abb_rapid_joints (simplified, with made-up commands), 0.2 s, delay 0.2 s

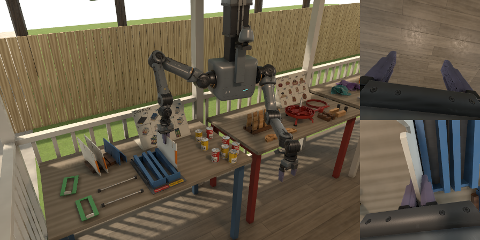R joints 15 124 -55 126 -40 5 -88, 232 -552 970, 6 -3 -100, 28 -96 5, 10. L joints 39 -9 -13 54 8 -95 22, 624 99 840, 0 0 -100, -26 97 0, 94. Torso joints 450. Base. Camera 1722 -791 1872, -87 20 -44, 24 97 -4
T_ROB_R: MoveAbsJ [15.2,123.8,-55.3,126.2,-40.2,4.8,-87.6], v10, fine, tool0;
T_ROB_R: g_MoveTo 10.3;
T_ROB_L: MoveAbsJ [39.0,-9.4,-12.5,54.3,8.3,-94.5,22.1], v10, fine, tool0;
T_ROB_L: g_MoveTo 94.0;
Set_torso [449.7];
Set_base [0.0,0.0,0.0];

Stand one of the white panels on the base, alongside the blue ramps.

T_ROB_R: MoveAbsJ [14.6,122.9,-55.0,126.3,-40.5,3.5,-87.2], v20, fine, tool0;
T_ROB_R: g_MoveTo 0.0;
